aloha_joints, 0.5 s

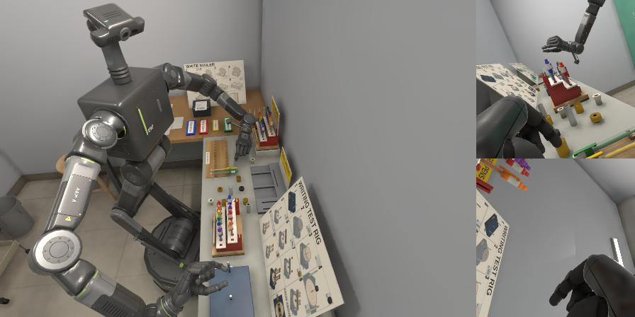R joints 39 72 -84 68 -136 -84 139, 458 -430 235, 97 21 16, -26 87 42, 9, tips 15 30 124, 16 64 125, 6 44 74, -10 41 66, -21 39 60. L joints 19 60 -52 85 143 -60 -94, 316 219 71, -16 -57 -80, -28 81 -52, 8, tips 15 -30 124, 16 -64 126, 6 -43 74, -10 -40 66, -21 -39 59. Torso joints 384. Base. Camera 599 -689 928, -21 71 -67, 97 25 -4
[0.340, 1.042, -0.905, 1.489, 2.497, -1.048, -1.647, 0.09, 0.015, -0.030, 0.124, 0.016, -0.064, 0.126, 0.006, -0.043, 0.074, -0.010, -0.040, 0.066, -0.021, -0.039, 0.059, 0.674, 1.250, -1.472, 1.187, -2.379, -1.463, 2.425, 0.10, 0.015, 0.030, 0.124, 0.016, 0.064, 0.125, 0.006, 0.044, 0.074, -0.010, 0.041, 0.066, -0.021, 0.039, 0.060, 0.384, 0.000, 0.000, 0.000]

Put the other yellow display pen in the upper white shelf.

[0.324, 0.944, -0.919, 1.390, 2.457, -1.058, -1.689, 0.09, 0.015, -0.031, 0.124, 0.015, -0.064, 0.126, 0.006, -0.043, 0.074, -0.010, -0.040, 0.066, -0.021, -0.039, 0.059, 0.674, 1.250, -1.472, 1.187, -2.379, -1.463, 2.425, 0.10, 0.015, 0.030, 0.124, 0.015, 0.065, 0.125, 0.006, 0.044, 0.073, -0.010, 0.041, 0.066, -0.021, 0.039, 0.060, 0.384, 0.000, 0.000, 0.000]
